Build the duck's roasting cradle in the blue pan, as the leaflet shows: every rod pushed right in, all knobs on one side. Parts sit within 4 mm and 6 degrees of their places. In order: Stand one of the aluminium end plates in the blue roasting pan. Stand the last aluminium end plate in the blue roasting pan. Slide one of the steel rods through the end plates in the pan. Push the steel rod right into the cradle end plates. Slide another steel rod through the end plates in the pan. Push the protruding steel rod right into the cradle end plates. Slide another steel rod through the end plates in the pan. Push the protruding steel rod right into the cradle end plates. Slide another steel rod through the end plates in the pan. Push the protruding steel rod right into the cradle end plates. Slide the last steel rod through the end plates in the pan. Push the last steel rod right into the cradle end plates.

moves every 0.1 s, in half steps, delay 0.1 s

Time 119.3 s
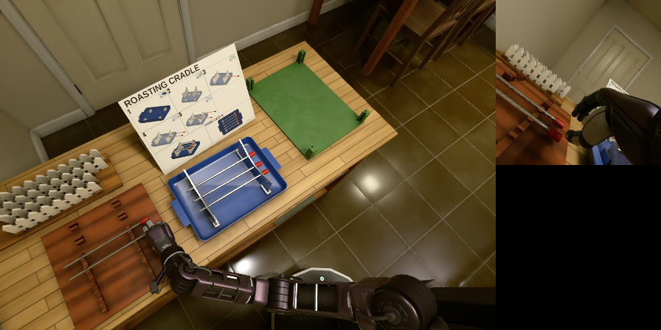C565 R441708288461583540452445568022t512522604i520556605m505557605r492534556l482533550e537701246

R485510486
hold
R501498499
hold
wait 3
R503498500
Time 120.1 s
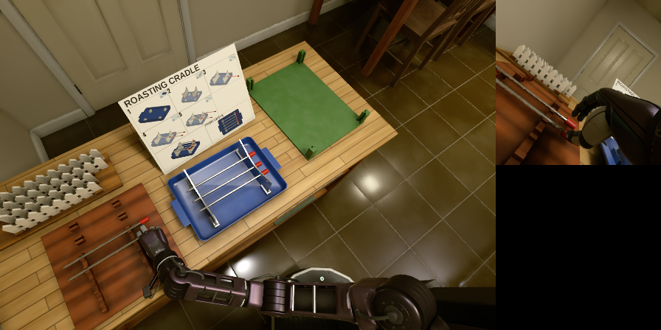C565 R438711286462584538451446569022t512522604i520556605m505557605r492534556l482533550e533698245

R504498501
hold
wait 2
R496512504
R489524509
R482534513499502501500
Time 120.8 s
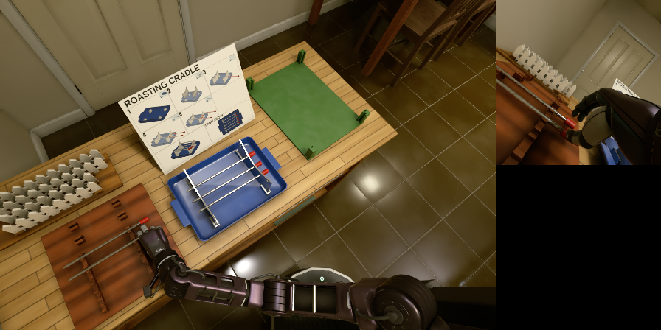C565 R438712287462584538451447569022t512522604i520556605m505557605r492534556l482533550e533698246

R481536512
R485532510
R490524507
R496510504
R499502501
